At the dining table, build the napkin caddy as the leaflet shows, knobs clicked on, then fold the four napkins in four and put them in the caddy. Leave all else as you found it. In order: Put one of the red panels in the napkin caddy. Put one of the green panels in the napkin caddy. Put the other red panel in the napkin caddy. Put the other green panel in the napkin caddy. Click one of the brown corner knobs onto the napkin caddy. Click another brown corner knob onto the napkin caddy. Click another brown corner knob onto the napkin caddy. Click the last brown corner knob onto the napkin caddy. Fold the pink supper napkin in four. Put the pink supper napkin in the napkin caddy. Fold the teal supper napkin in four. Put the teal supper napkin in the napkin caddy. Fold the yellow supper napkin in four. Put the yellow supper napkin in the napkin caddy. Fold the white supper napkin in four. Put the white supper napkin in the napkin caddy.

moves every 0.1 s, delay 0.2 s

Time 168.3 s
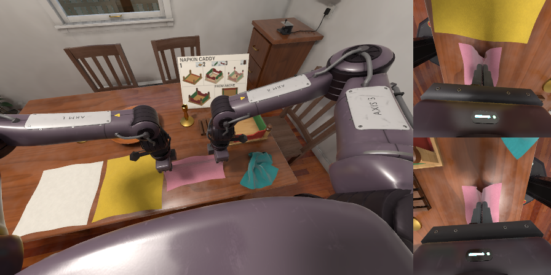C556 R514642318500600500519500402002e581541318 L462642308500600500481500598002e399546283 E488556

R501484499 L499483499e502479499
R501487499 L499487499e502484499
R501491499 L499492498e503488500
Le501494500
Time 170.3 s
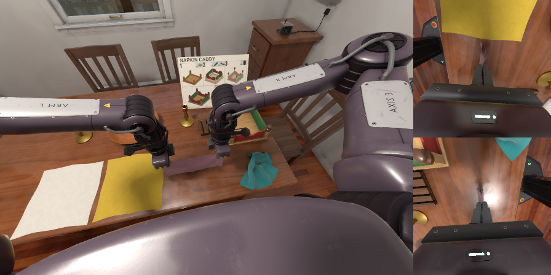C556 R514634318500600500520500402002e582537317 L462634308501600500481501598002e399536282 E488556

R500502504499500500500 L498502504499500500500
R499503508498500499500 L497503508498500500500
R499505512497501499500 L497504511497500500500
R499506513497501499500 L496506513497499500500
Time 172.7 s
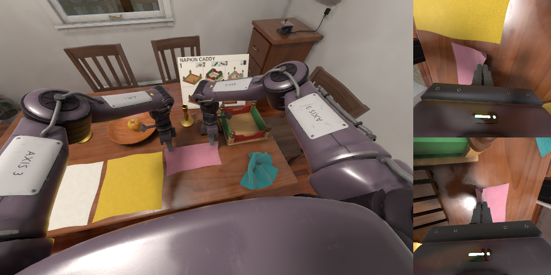C556 R509658346506593465518464408002e549554322 L456658336507593464482536591002e432555298 E488556

R500510509496500498500e457520488 L497510507497500500500e542522500
R500507506e465516488 L498505504e529517498
R500502504499499499500e477512491 L498501500e517512497
Re487508494 L499500497500500500500e509507498
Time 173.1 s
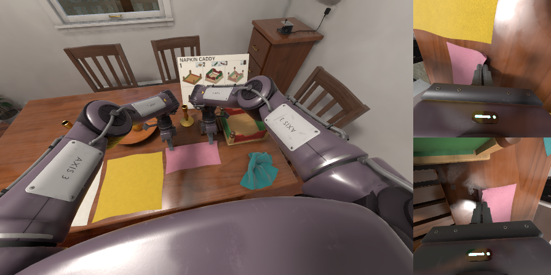C556 R508662350508591459517458411002e534561318 L456662340508591460482541589002e446563298 E488556

R502500498 L499500496e504504499
hold
hold
R502500497501500500524 L498500496500501500524
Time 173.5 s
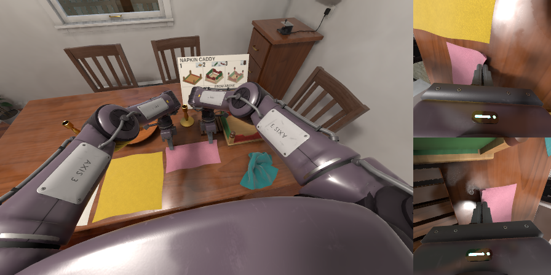C556 R508663351508590458517457411002e532563317 L456662341508591459482541589002e447564298 E488556

hold
hold
hold
hold
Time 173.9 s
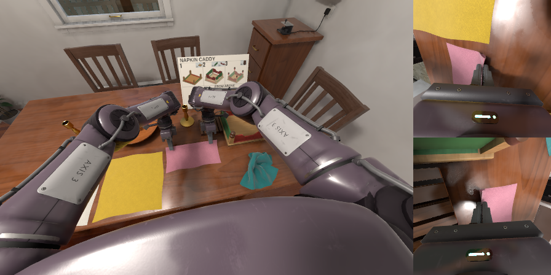C556 R508663351508591459517458411003e532562317 L455662340508591459482542589018e447564298 E488556

hold
hold
R501497497501500500500 L500497496502499501500
R502493497503500501500 L500494496503500501500
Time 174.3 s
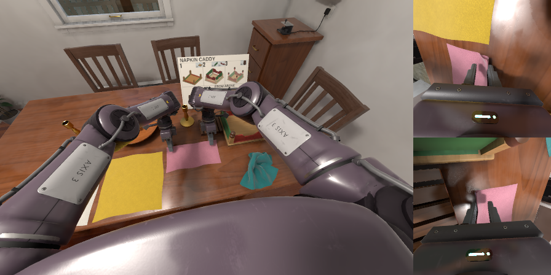C556 R508663351508591459517458411026e532562317 L455662340508591459483542589026e447564298 E488556

R502488497506500501500 L499488496505500501500e472480501
R501483497508500501503 L499483496507500501503
R499481496510498502500 L498479495510501501500
R496482494511496503509 L496481492510501502509
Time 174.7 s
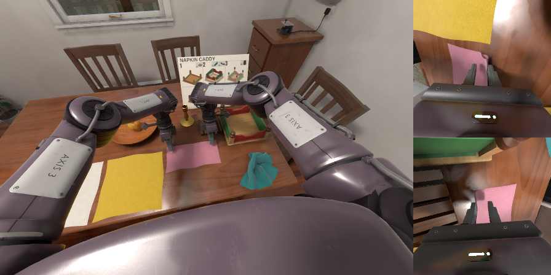C556 R508659350507594466518466408026e544555321 L455658340506594466482534592026e434555298 E488556

R493486492510492504500 L493483490510500502500
R492491491509489504515 L491486487510500502512
R491493490509488504500 L489487486510500501500
R490493489509488504507 L489488486509500501506
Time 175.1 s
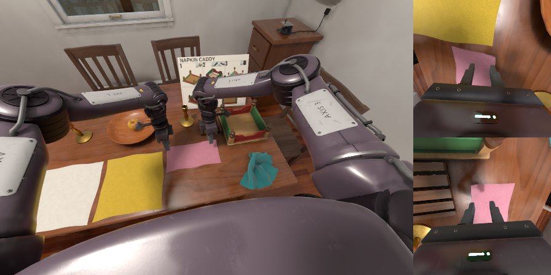C556 R506653348505598482530482406041e556548323 L452651337503598482481518597041e415547293 E488556

R489494489509487503500 L488488486509500502500
R489496490509487503500 L488490485509500502500
R490497491507487503500 L489492487507500501500
R492498493504486502500 L490494488504500501500
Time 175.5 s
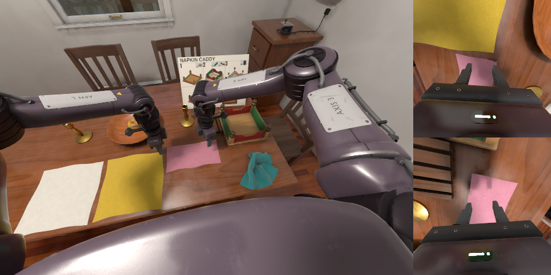C556 R501650344502600497548497412048e561544322 L447646331501600497481503598047e402542285 E488556

R494500494501485501500 L491495490
R495500495500484500503 L491497490500500500503
R494500495500484500500 L491498490
R494500494500484500500 L491498490
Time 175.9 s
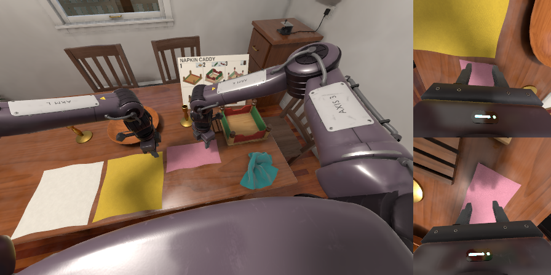C556 R498650342500600500567500426048e559543322 L443644327500600500481500598047e396541280 E488556

R494501493500484500500 L491498490
R494501493500484500500 L491498490
R494501494500484500500 L491498490
R494501495500484500500 L491498490
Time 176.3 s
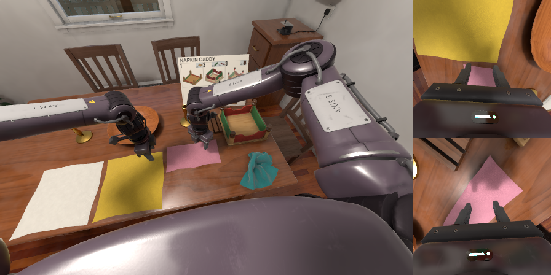C556 R495651339500600500583500444051e556542322 L438643323500600500481500598050e392540275 E488556

R494502495500484500500 L490498490e495496493
R494502495500485500500 L491498490
R494501495500485500500 L491498491
R494501495501484500500 L491498490
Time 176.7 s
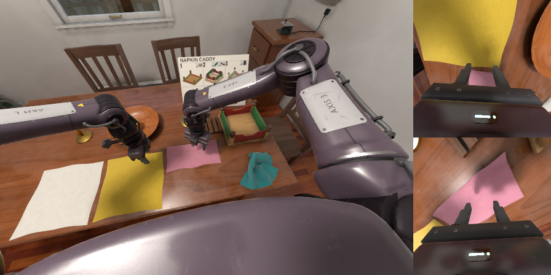C556 R492652337500600500594500466051e552541322 L434642319500600500481500598050e388539271 E488556

R493502494501484500500 L491498490
R494502494500484500500 L491498490
R495502495500484500500 L491498491
R494501494500485500500e489496498 L492498491
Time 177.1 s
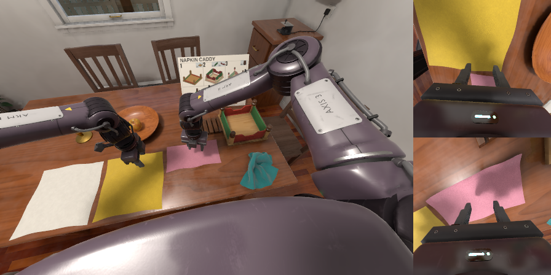C556 R489653335500600501600500491051e549540322 L429642315500600500481500598050e385539266 E488556

R494501494500485501500e490496498 L492498491
R495501495500486500500 L492498491
R497501497500490500500 L495499493
R498500498500494500500 L497499496
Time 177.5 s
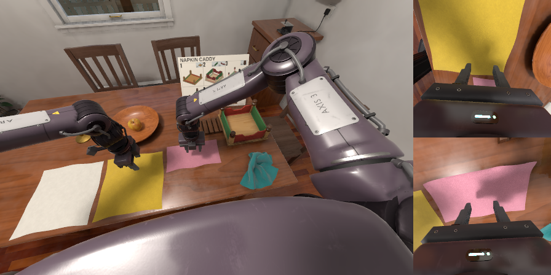C556 R486653333500600501599500514051e545539321 L425641311500600500481500598050e382539261 E488556

hold
hold
R502500499
L501499499
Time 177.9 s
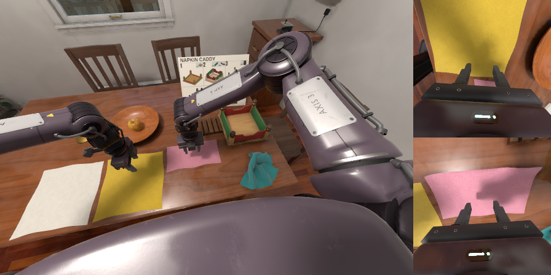C556 R485654333500600501598500519051e544538321 L424641310500600500481500598050e381539260 E488556

hold
hold
hold
R502499499 L502499499
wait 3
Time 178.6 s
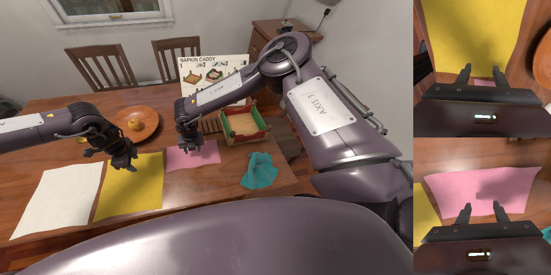C556 R485654333500600501598500519051e544538321 L425641310500600500481500598050e381539260 E488556

R501502500
R500506500
R500510500500499500500
R500514501
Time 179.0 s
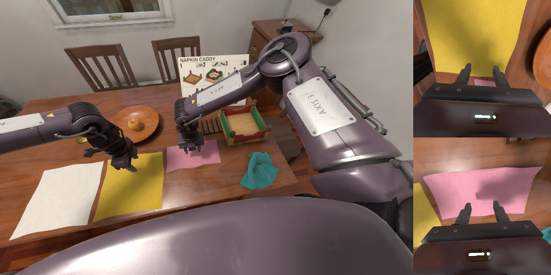C556 R485655333500600501598500519051e543540321 L425641310500600500481500598050e381539260 E488556

R499516501499500501500
R499515501
R500511500
R500506500
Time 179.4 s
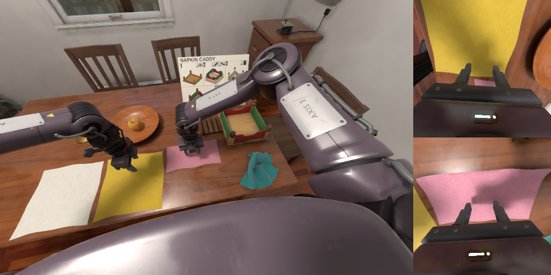C556 R484662334500600499598500519051e542545321 L425641310500600500481500598050e381539260 E488556

R501503500
hold
hold
hold
